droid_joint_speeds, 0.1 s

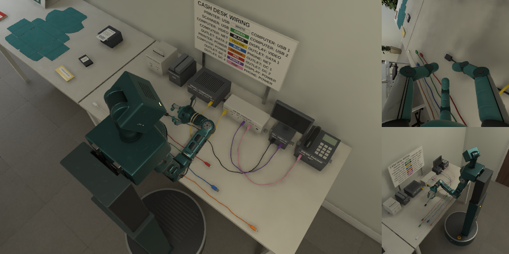R joints 1 7 103 92 -90 108, 422 221 88, 3 79 -61, 3 -61 -79, 34, tips 0 -25 152, 22 12 152, -22 13 152. Torso joints 595. Base. Camera -162 -403 1292, 40 35 -85, 63 -77 -3

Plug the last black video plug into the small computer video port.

[-0.08, 0.24, -0.20, -0.11, -0.30, 0.18, 0.77, 0.000, 0.000, 0.000, 0.000, 0.000, 0.000, 0.000, 0.000, 0.000, 0.000, 0.000, 0.000, 0.00]
